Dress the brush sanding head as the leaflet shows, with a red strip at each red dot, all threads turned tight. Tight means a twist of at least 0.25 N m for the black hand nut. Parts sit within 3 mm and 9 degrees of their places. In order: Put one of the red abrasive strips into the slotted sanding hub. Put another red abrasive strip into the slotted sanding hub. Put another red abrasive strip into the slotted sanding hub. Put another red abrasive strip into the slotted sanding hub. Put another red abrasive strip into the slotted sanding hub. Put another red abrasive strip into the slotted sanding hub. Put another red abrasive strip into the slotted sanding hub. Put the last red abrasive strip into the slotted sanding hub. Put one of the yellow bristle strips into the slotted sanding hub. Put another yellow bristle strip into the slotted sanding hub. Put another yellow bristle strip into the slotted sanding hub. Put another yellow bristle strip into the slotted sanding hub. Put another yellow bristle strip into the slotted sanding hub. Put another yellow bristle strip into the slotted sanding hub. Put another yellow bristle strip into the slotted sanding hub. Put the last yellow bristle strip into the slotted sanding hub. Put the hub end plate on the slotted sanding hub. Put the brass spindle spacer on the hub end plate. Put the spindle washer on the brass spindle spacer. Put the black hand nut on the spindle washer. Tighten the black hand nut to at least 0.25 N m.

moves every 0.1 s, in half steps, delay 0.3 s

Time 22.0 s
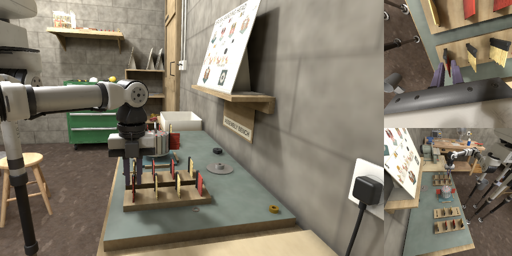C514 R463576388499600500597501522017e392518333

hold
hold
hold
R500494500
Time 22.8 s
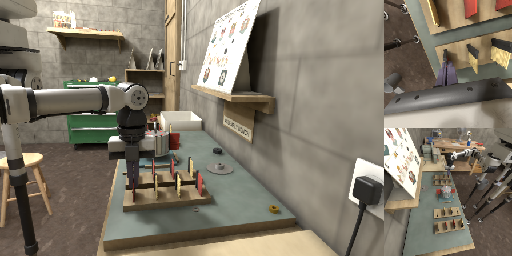C514 R464575388499600500597501522002e392518333

R494386563497522495500
R489392591497532495500
R487412614496540494500
R485444628496544494500
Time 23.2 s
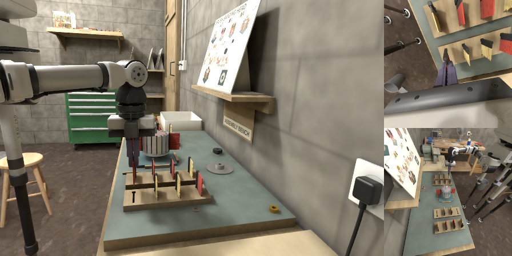C514 R463557395501600499599499514002e396508335

R483472633494546494500
R483490633494546494500
R483498633494546494500e604444594
R484500625495544496500e607478597
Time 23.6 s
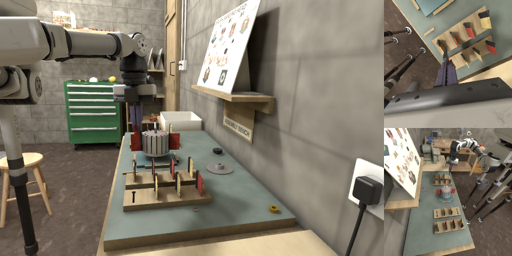C514 R460544420504600494599495485002e413492345

R486502611495540496500e594490597
R490506587497532497500
R493514559497522497500
R494516532498512499500
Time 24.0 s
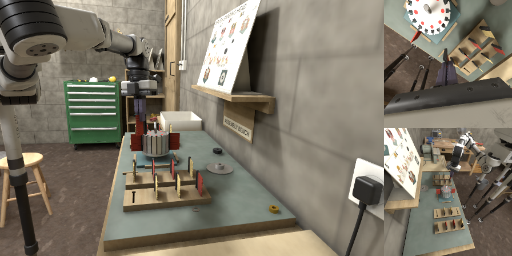C514 R457544445504599487590490457002e434485364

R498514512
R501508503
R500504500
hold
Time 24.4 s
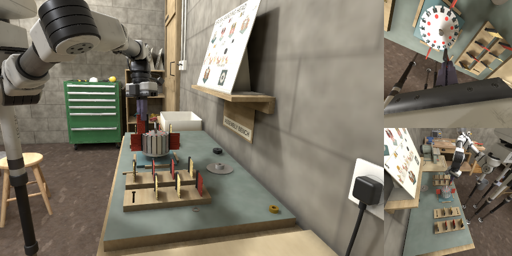C514 R456547453504599484584488448002e440483373

hold
hold
R502506501
R504514501
R504516501
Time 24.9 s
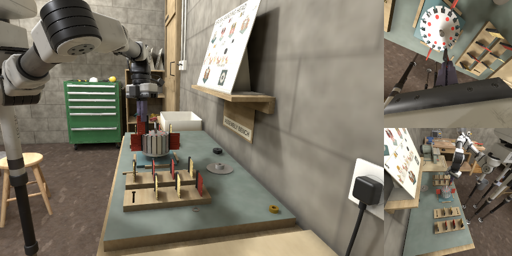C514 R456547453504599485584488448002e440483372

R499512502
R496508507
R496510513501498503500
R497514508511498506500
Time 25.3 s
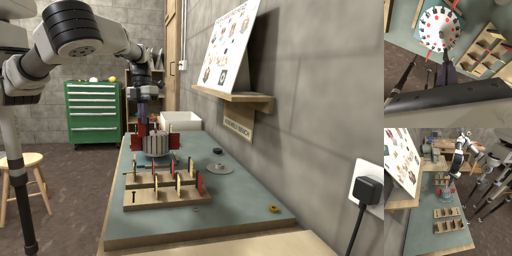C514 R456549453504599485584488448002e440484373

R502514494518500508500
R502510494519500506500
hold
hold
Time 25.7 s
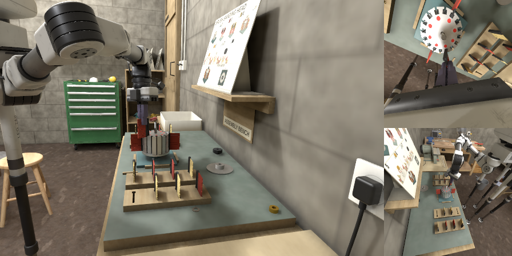C514 R456551453502599489584492447002e440487370

hold
R501510498509498503500
R502520494515498505500
R502534494
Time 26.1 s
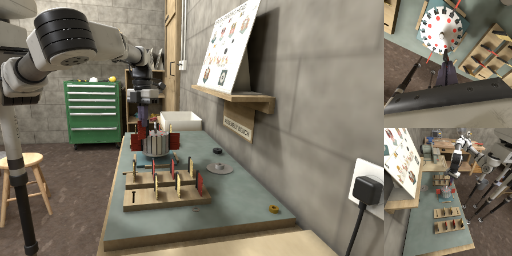C514 R456552453501600493584495447002e439489368

R499542497504500501500
R498548499
R500550500
R500544500
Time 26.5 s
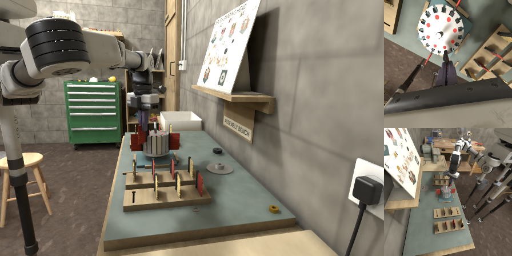C514 R457557452499600500585501447002e438494364

R500532500
R498518499
R500510500500500500515
R500506500
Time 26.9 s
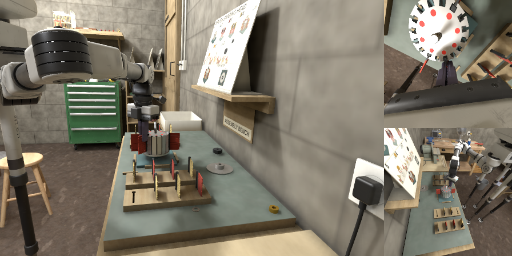C514 R457566452499600500585501447002e439498364

hold
hold
hold
hold
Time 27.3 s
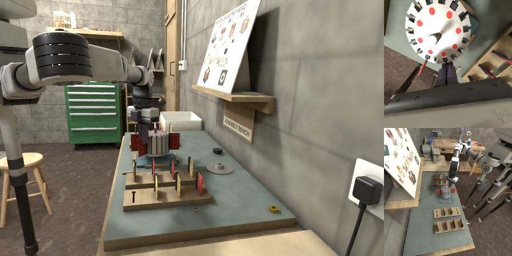C514 R457567452499600500585501447008e439499364

R500496500
R500486500
R501472498
R504452493500496500500
R508442484500490500500
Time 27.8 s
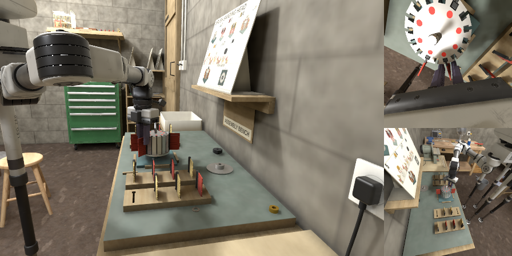C514 R457567452499600500585501447017e439499364

R517452461500474500500
R527472437500458500500
R541496410500440500500
R551516392501428498500
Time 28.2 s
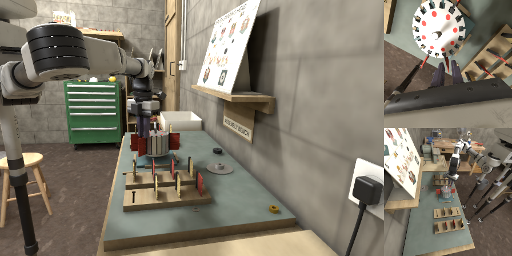C514 R458558450499600500587501451017e435495361

R549542392500428500500
R542558405498436499500
R531556432498452499500e470552471
R520542458498470499500e481538481
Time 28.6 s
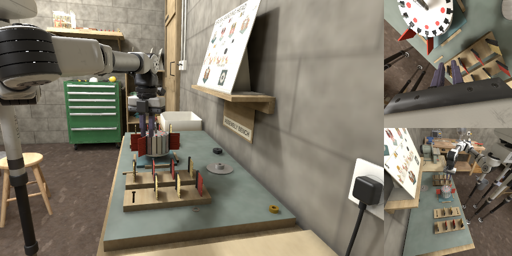C514 R466558431500600501600500492017e424503349

R509522480500486500500e489516490
hold
hold
hold
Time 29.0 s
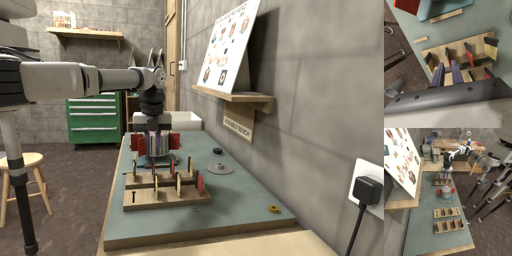C514 R471568419499600500598501521017e419510344

hold
hold
R502510501
R502522501500498500500
R502534501
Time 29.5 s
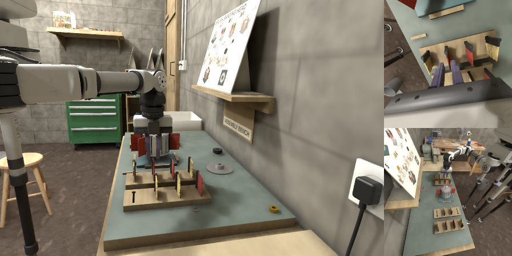C514 R471568418499600500598500522017e419510344

R501540503
R499534502
R500522500500500500483
hold
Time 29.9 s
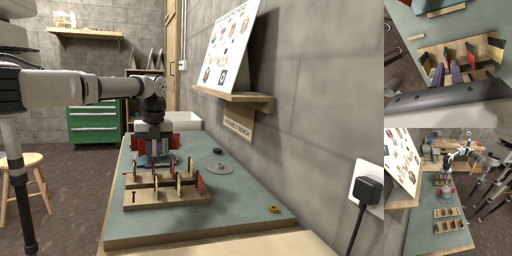C514 R472574419499600500597501523017e419513344

hold
R500500500
hold
hold
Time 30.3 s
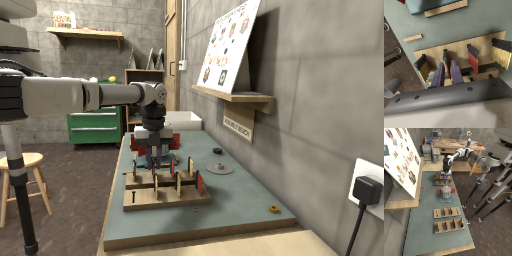C514 R472577419499600500597501523009e419514344

hold
R500490500
R499476502
R500450506498500499500
R499426515
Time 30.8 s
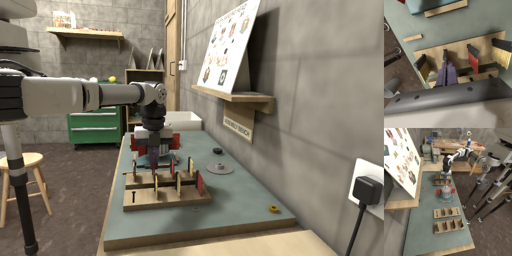C514 R472576419499600500597501523002e419514344

R496402537497500495500
R492392561496500492500
R490400587493500489500
R487418603494500487500
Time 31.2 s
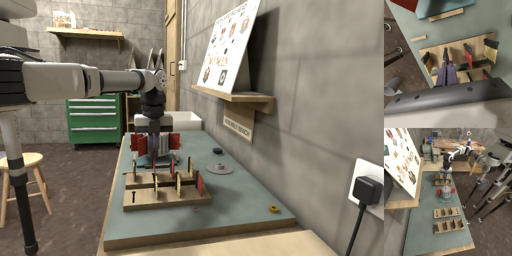C514 R472563422501600499597499522002e421506346

R487448603494500487500
R489472589496500488500
R494498561496500492500
R496512539497500495500
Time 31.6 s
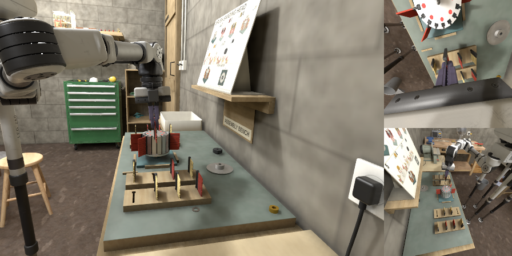C514 R469546441509599495597492523002e433493359

R498516518
R500510506
R500506500
hold
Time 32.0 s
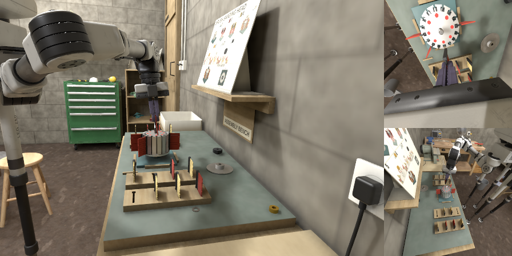C514 R468546450513599492597489523002e439490367

hold
hold
R500508500503500499500
R502514501
R500516500
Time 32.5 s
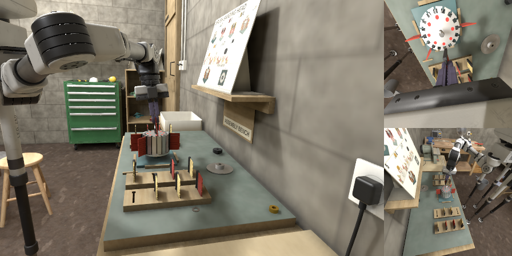C514 R468547450513599492597489523002e439491367

R500512500502500501500
R491508503
R485510506501500503500
R492514504504498512500
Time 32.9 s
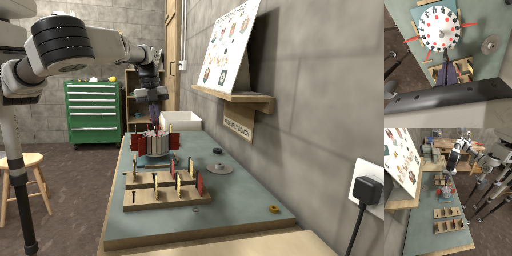C514 R469549450514599494597488523002e438492366

R505514497508498520500
R505512497509498518500
hold
hold
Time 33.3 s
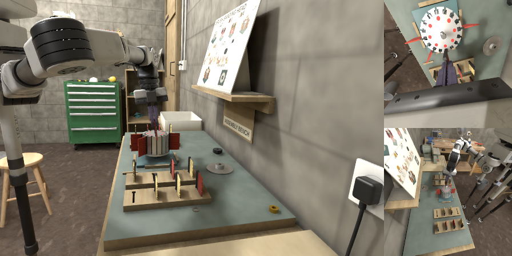C514 R468551450509600497597492522002e439495365

hold
R503510499504500508500
R505520497506500515500
R505534497
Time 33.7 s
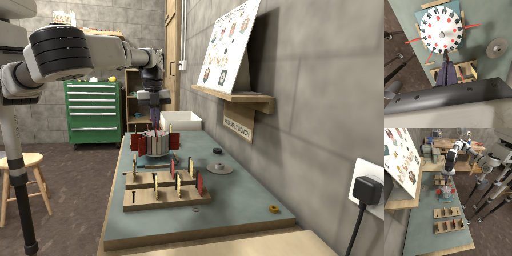C514 R469552450506600498597494522002e439496364

R503542499
R500548500
R500550500
R500542500502500501500e503532497
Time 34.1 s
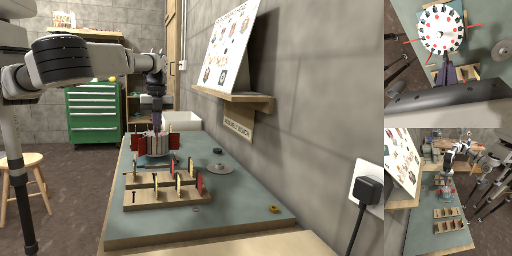C514 R469558450499600501597500522002e439501363

R500532500e503524499
R500520500e501514498
R500512500500500500515
hold
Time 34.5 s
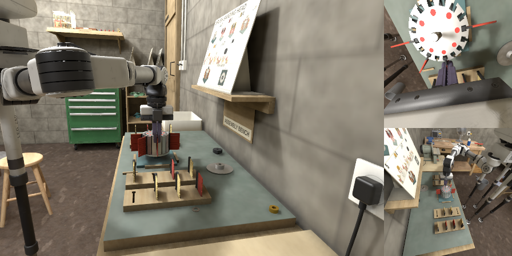C514 R470566450499600502598500522002e440506363

R500504500
hold
hold
hold
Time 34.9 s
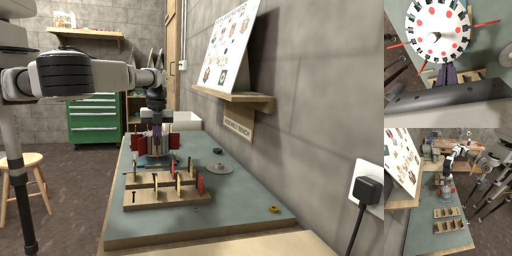C514 R469567450499600502598500522005e440507363

R501498498
R501488498
R500476500
R500460500
R500454500
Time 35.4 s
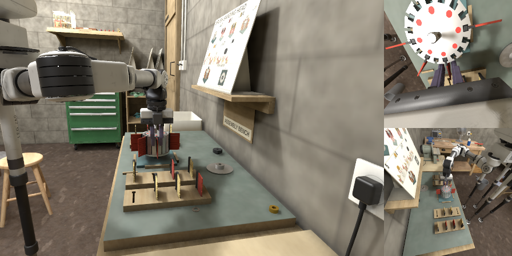C514 R469568450499600502598500522017e440507363

R504462493
R509478484
R522492465498500499500
R535498444
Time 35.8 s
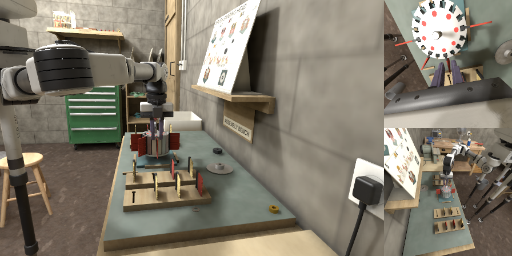C514 R469560450499600502598500522017e439502363

R549506423
R556514409499500502500
R554532413497500501500
R546546425
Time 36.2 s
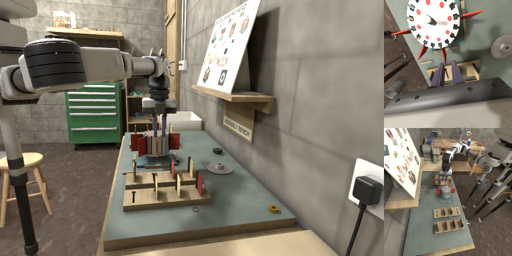C514 R475558441500600501597500522017e434503358

R532546448
R522534465
R511518485
hold
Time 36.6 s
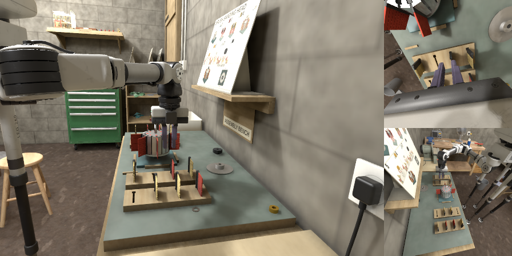C514 R485565425499600501598501522017e429508352

hold
hold
hold
R497510501
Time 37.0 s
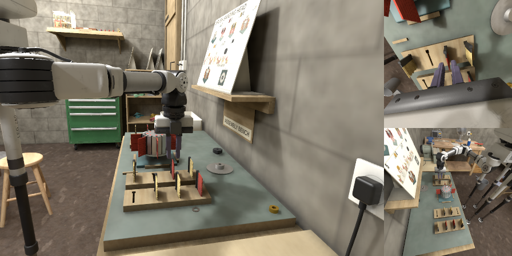C514 R487568422499600500597501522017e429509352

R497522501
R497534501
R500538500
R500532500
R500522500500500500483
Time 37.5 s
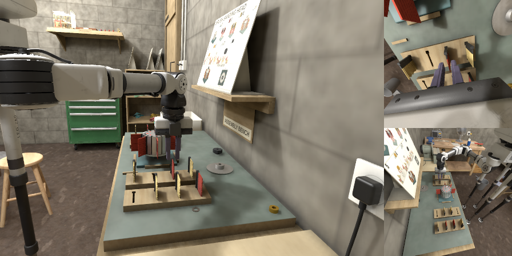C514 R486571422499600500598501522017e429510352

hold
R500504500
hold
hold
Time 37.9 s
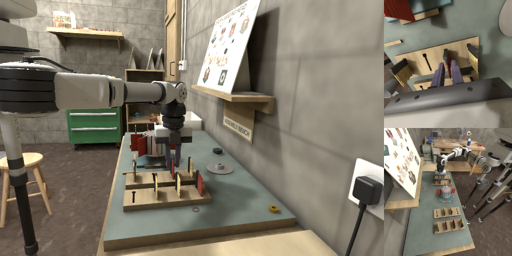C514 R486577422499600500598501522017e429513352

hold
R500498500
R500488500
R499474502e500498500
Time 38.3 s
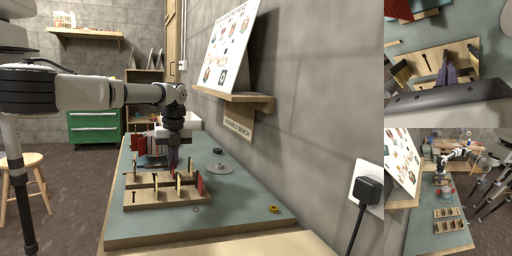C514 R486577422499600500598501522002e429513352

R498452506500496500500e501484503
R497430514499490497500
R493404534497476495500
R489392558498462493500
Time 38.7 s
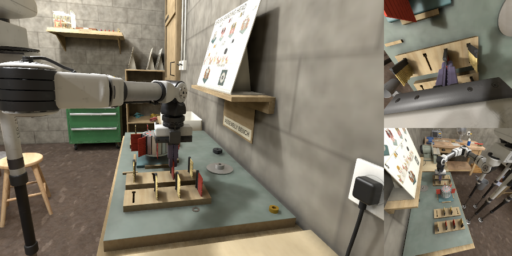C514 R486574422499600500597501522002e429512352

R482400585497446491500
R478418602498434487500
R476444610499430485500
R478466602500436487500
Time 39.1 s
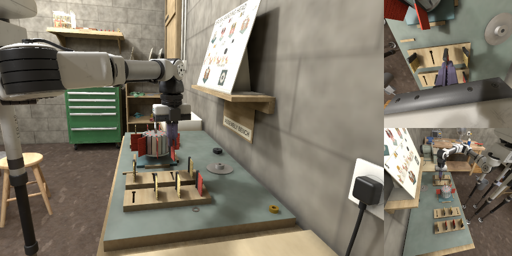C514 R485555430503600499591497541002e433501357

R482488580501450490500
R488500555503464492500
R494510530503480497500
R498516512
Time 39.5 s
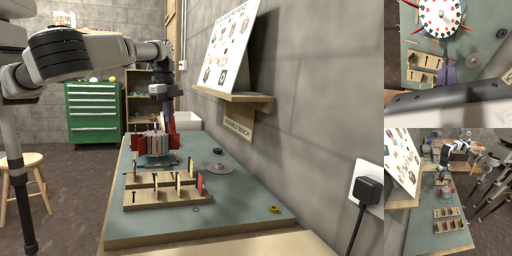C514 R480544451512599502563491577002e441497367

R499516504
R500512500
hold
hold
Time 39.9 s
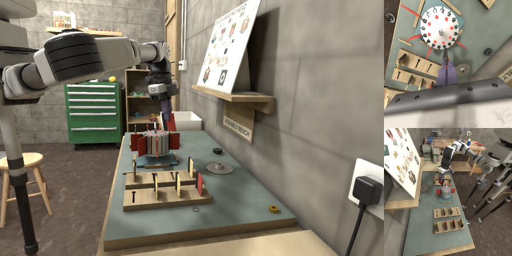C514 R479546457514599505553488584002e443499368

R500500500
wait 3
R500506500500498500500
R499514502
R499516502
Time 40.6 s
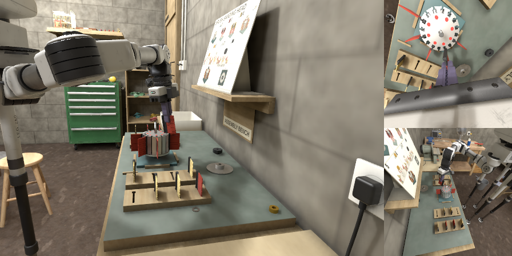C514 R479547457514599505553488584002e443499368

R498512499
R491506497
R485506495
R494512498497498509500
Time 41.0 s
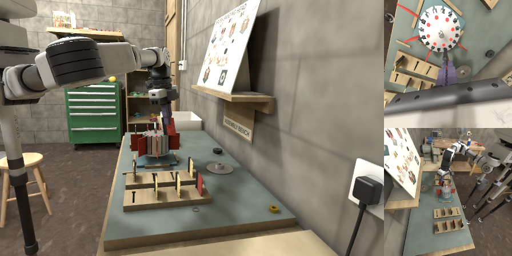C514 R479550457514599505552488584002e443500368

R504514501493498521500
R506512502
hold
hold
